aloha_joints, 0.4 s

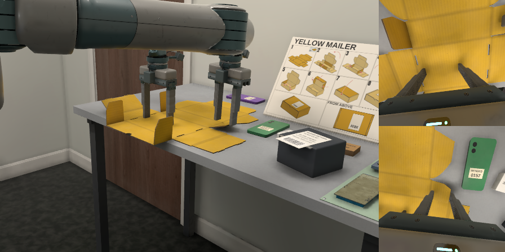R joints 85 21 -93 61 -90 82 -140, 760 -157 36, 0 5 -100, 0 -100 -5, 52. L joints 93 15 -111 83 -84 71 -114, 653 39 15, 0 0 -100, 0 -100 0, 105. Torso joints 654. Base. Camera -174 -915 403, 68 66 -31, 70 -71 2
[1.630, 0.258, -1.932, 1.445, -1.470, 1.233, -1.983, 0.82, 1.491, 0.359, -1.627, 1.061, -1.565, 1.427, -2.437, 0.40, 0.654, 0.000, 0.000, 0.000]

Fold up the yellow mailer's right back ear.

[1.616, 0.253, -1.939, 1.435, -1.479, 1.222, -1.986, 0.83, 1.457, 0.426, -1.555, 1.072, -1.493, 1.375, -2.519, 0.39, 0.653, 0.000, 0.000, 0.000]
